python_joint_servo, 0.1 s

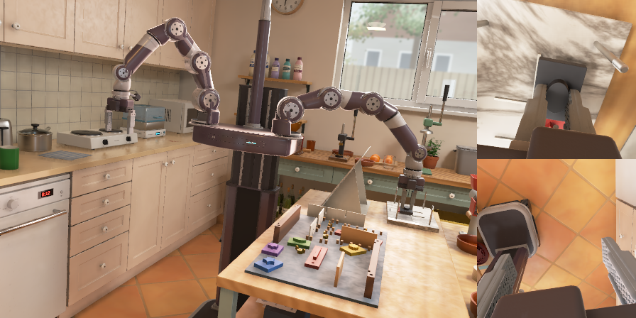R joints 43 18 14 110 0 38 -43, 321 -431 264, 0 0 -100, 0 -100 0, 94. L joints 108 68 11 58 0 44 -106, -102 685 69, 0 0 -100, 4 -100 0, 23. Torso joints 867. Base. Camera 1684 597 486, -92 -34 -18, -36 93 10
right.servo_j([0.750, 0.318, 0.236, 1.918, -0.001, 0.670, -0.749])
right.gripper.move(0.094)
left.servo_j([1.888, 1.183, 0.193, 1.006, 0.006, 0.759, -1.856])
left.gripper.move(0.023)
torso.move(0.867)
base.move(0.000, 0.000, 0.000)

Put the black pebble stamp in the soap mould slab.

left.servo_j([1.888, 1.186, 0.195, 1.006, 0.006, 0.754, -1.856])
left.gripper.move(0.000)
